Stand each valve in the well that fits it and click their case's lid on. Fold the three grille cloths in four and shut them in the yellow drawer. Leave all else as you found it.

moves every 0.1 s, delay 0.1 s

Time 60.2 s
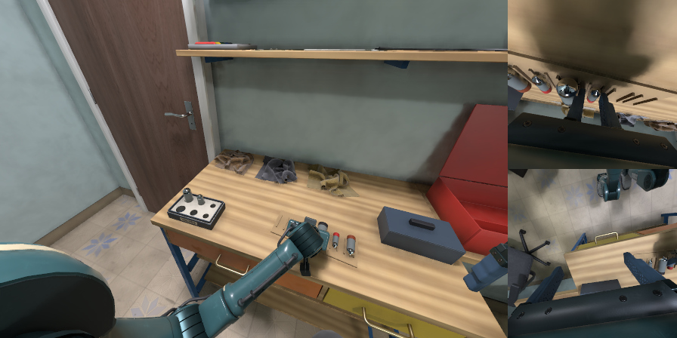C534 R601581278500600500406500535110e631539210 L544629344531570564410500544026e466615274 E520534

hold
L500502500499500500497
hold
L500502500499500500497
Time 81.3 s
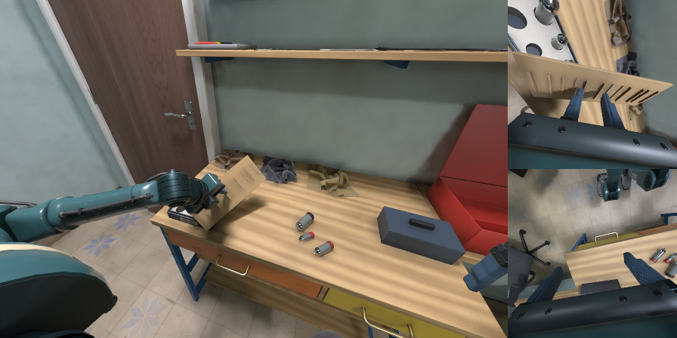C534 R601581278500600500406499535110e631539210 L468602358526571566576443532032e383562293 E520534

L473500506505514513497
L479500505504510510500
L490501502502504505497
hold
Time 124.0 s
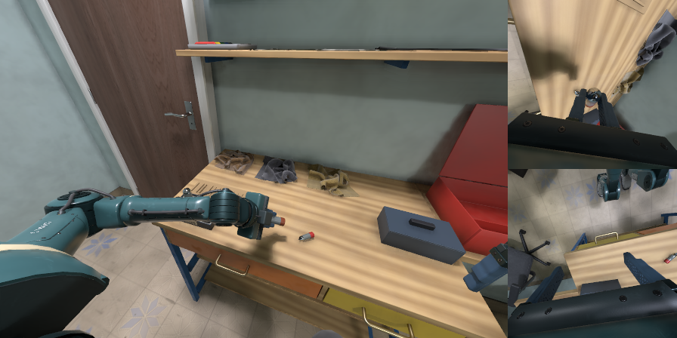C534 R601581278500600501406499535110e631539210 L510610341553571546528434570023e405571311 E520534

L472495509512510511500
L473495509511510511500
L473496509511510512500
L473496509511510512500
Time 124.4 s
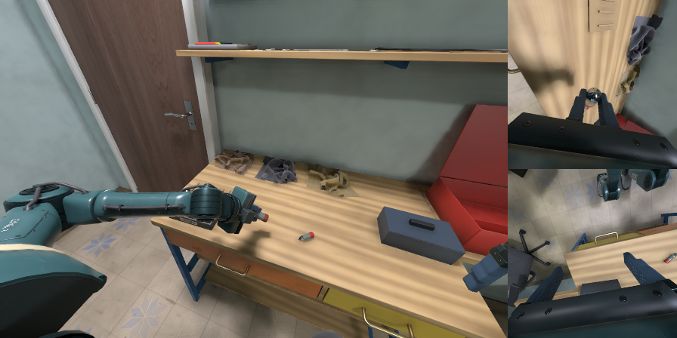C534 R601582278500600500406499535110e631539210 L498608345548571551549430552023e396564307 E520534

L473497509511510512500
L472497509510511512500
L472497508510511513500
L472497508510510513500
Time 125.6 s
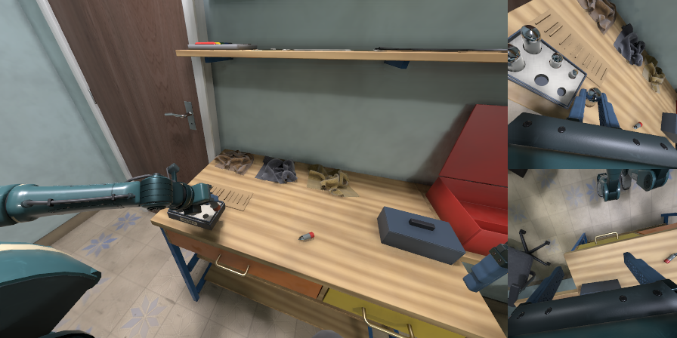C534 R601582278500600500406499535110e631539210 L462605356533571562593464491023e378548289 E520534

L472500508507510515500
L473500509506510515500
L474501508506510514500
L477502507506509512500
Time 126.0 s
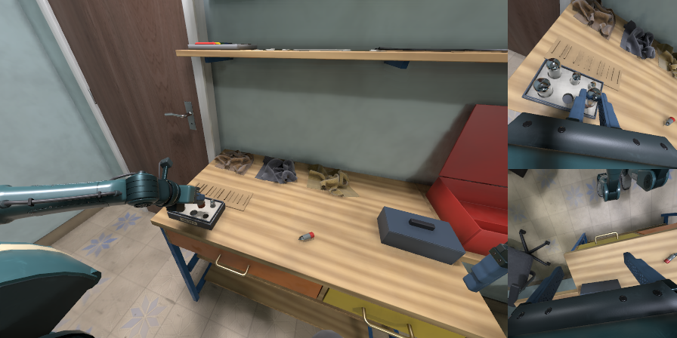C534 R601582278500600500406500535110e631539210 L450605360527571565596487474023e375545283 E520534

L481505506505507510500
L487509504503504507500
L492513502501502504500
L497515501501501502500
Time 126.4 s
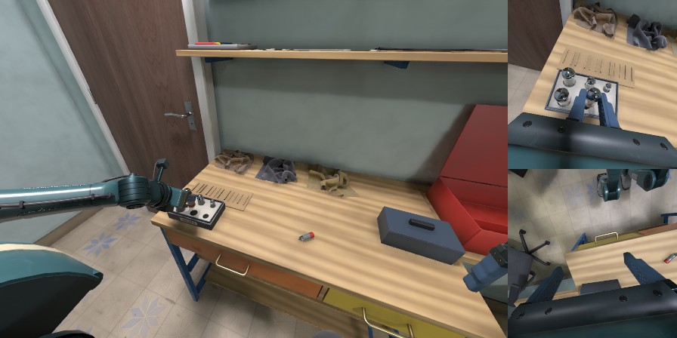C534 R601582278500600500406500535110e631539210 L444609361524571566594499466023e374544281 E520534

L499515501
L500513500
L500510499
L500506500
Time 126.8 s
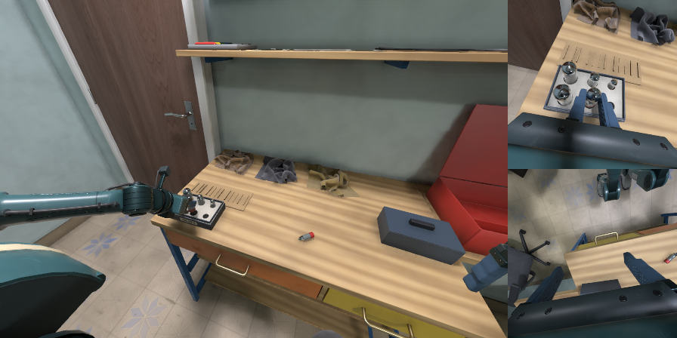C534 R601582278500600500406500535110e631539210 L443615361524571567594500466023e375546283 E520534

L500503500
hold
hold
L500500500
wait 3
L501501501
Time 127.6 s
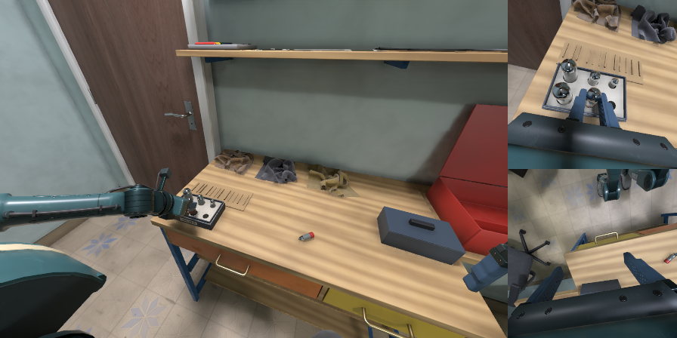C534 R601582278500600500406500535110e631539210 L443616361524571567594500466023e375546283 E520534

L501503501
L501505501
L501508500
L501511500500501500500
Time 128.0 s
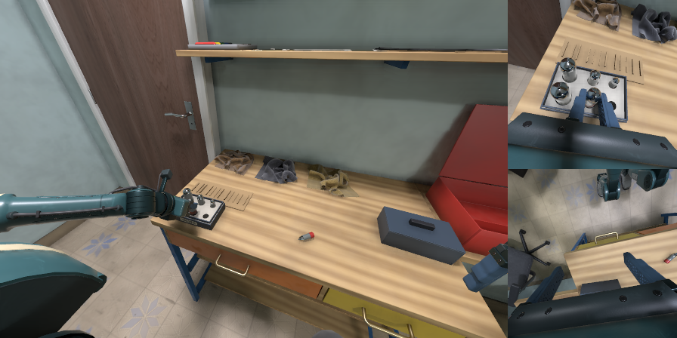C534 R601582278500600500406500535110e631539210 L444618362524571567594500466023e376547284 E520534

L500511500
L499510500
L500508500
hold
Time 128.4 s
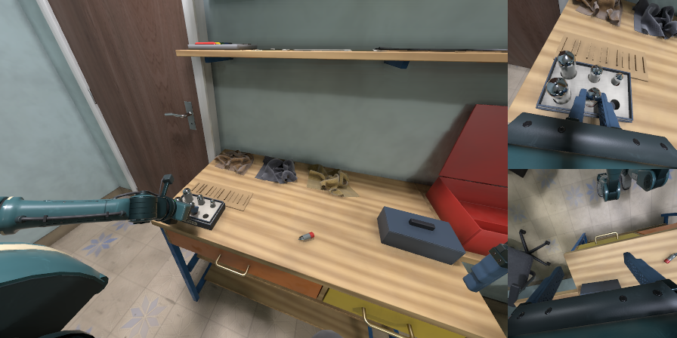C534 R601582278500600500406500535110e631539210 L444622362525571566594500465023e377549286 E520534

L500501500
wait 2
L500500500500500500510
L500500500500500500508
hold
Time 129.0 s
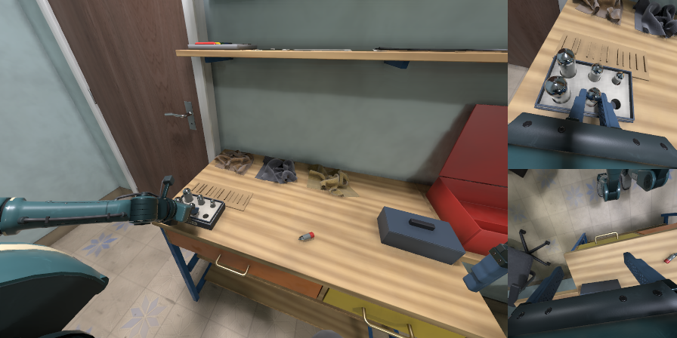C534 R601582278500600500406500535110e631539210 L444623362525571566594500465030e377549286 E520534

hold
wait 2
L500499499
L499498498
L498494495
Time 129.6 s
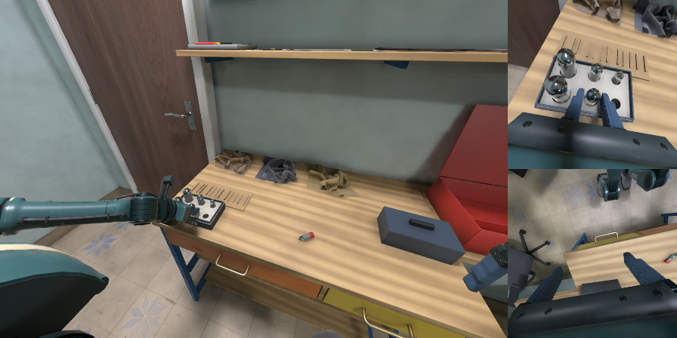C534 R601582278500600500406500535110e631539210 L444622361525571566594500465031e376548285 E520534

L498491492
L497487490
L497483488499499499500
L499482487499498498500
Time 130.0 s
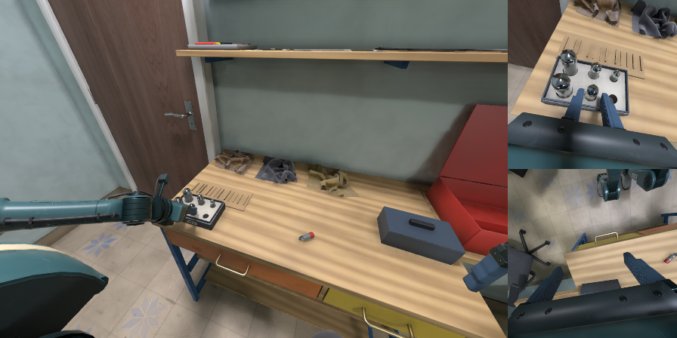C534 R601582278500600500406500535110e631539210 L442617357525571566594499466031e374545281 E520534

L503483487498497496497
L510486490496495492497
L517490493495493488500
L522494495494491486500
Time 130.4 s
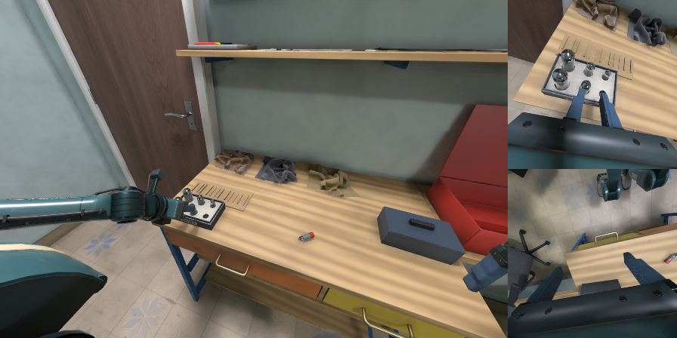C534 R601582278500600500406500535110e631539210 L446610353528571565596487473028e373543278 E520534

L524496495493490486500
L524496496493490486500
L525497496493490485500
L525498495492490485500
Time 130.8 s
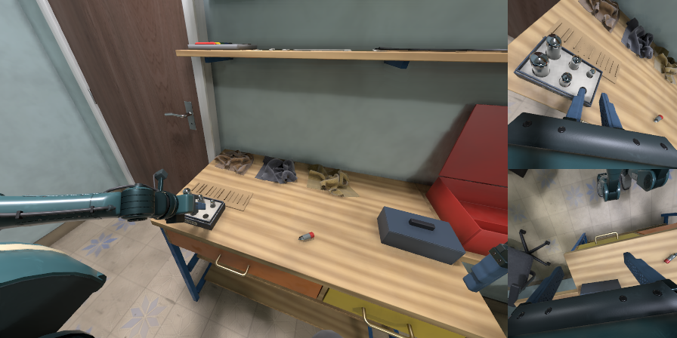C534 R601582278500600500406500535110e631539210 L457609351534571562593464491028e375546283 E520534

L525498495492490485500
L525498496492490486500
L524498496491490486500
L524498496490490486500e509505515
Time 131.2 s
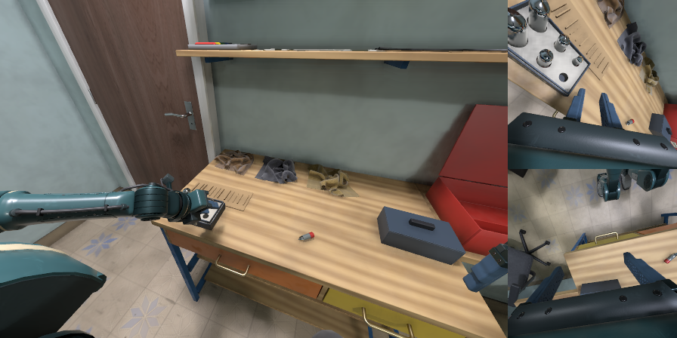C534 R601582278500600500406500535110e631539210 L468608349540571558583445510028e379550289 E520534

L524499495490490487500
L525499496491490487500
L525501495490490487500
L524501496489490487500
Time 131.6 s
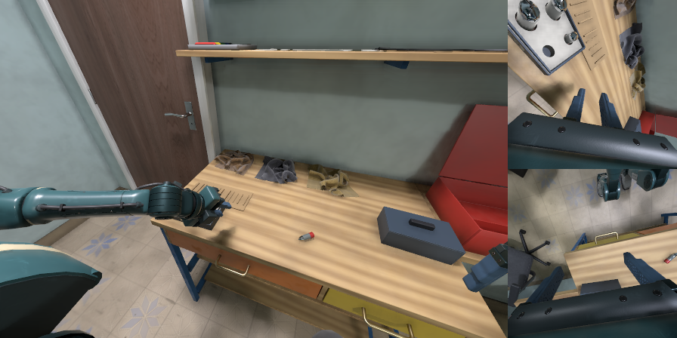C534 R601582278500600500406500535110e631539210 L478608347545571554567433531028e383553296 E520534

L524501495489490487500
L525501495489490488500
L525502496489490488500
L524503496488490488500
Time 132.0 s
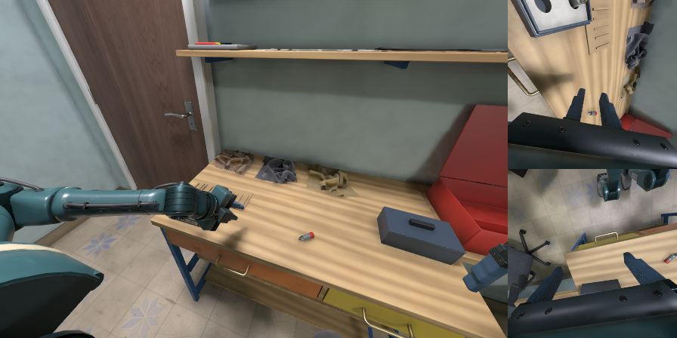C534 R601582278500600500406500535110e631539210 L489608345550571549548430552028e389558302 E520534

L524503495488490489500
L524504495488490489500
L524504496488490489500e516510512
L525504495487490490500
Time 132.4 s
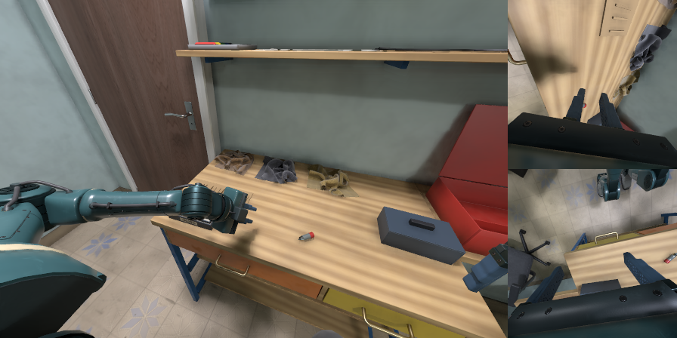C534 R601582278500600500406500535110e631539210 L500610343555571544527435571028e395563307 E520534

L525505495487490490500
L524506495487490490500
L524506495486490490500
L524506495486490491500
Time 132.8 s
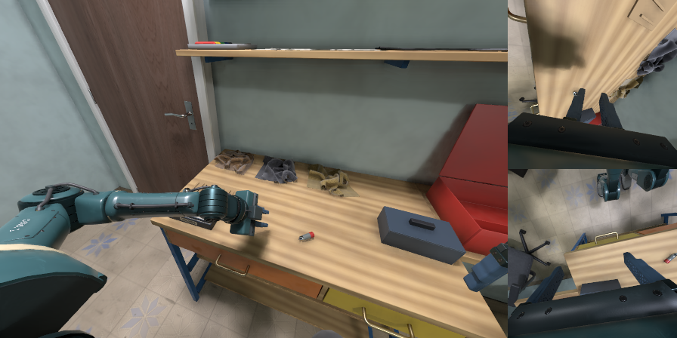C534 R601581278500600500406500535110e631539210 L510612341559571538506449586028e403569311 E520534

L524507495486490492500
L524507495486490492500
L524507496486490492500
L524508496486490492500
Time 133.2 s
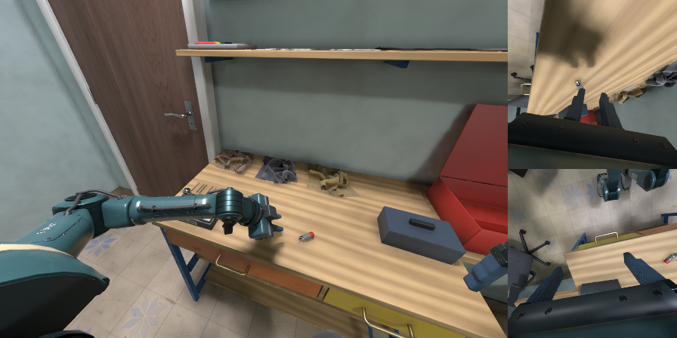C534 R601581278500600500406500535110e631539210 L521615339562571532487469594028e412576313 E520534

L524508495486490492500
L523509495486490493500
L522509496486491494500
L519511497489493495500
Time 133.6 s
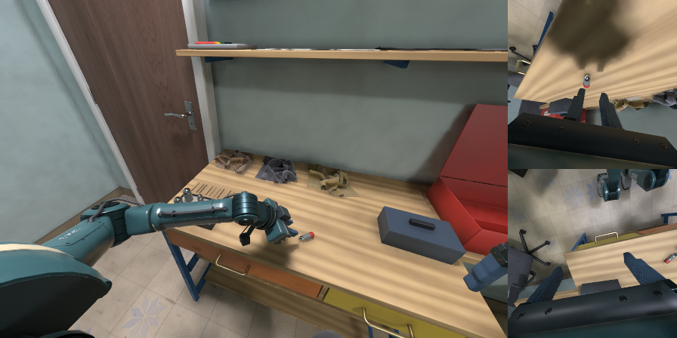C534 R601581278500600500406500535110e631539210 L531619337565571526471491595028e421583313 E520534

L516512499493495496500
L512512500496497498500
L508510501498499499500
L504507501
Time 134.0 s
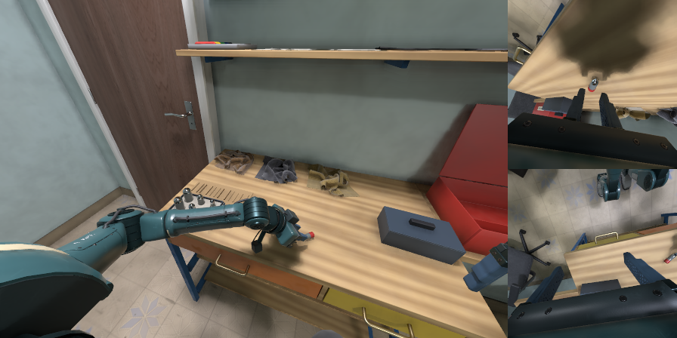C534 R601581278500600500406500535110e631539210 L537624337566571524466500594028e426587312 E520534

L502504500
L501502500
hold
hold
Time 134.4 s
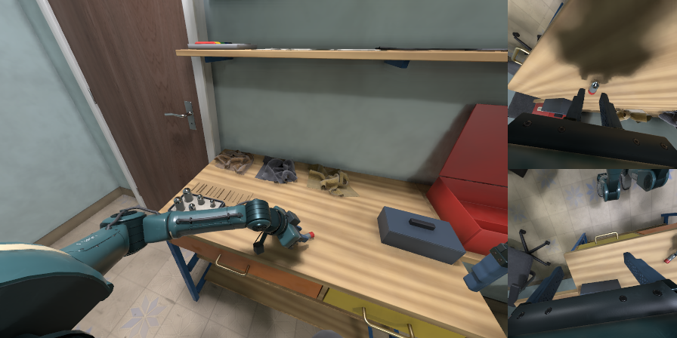C534 R601581278500600500406500535110e631539210 L537625337567570524466500594028e426587312 E520534

L500501501
L501502501
L504505501
L506508502
L507509503
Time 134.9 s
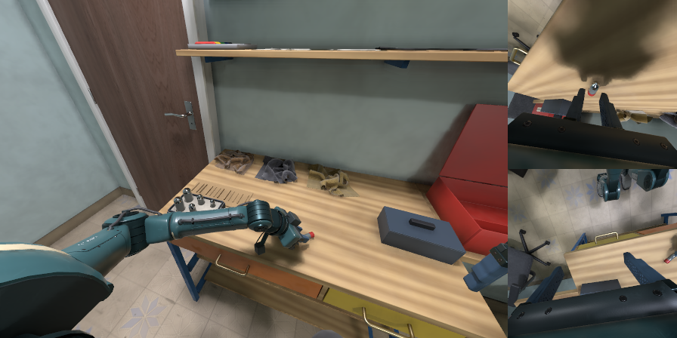C534 R601581278500600500406500535110e631539210 L539627337567570524466500594028e428588312 E520534

L507509503
L506508503
L505507502
L504505501
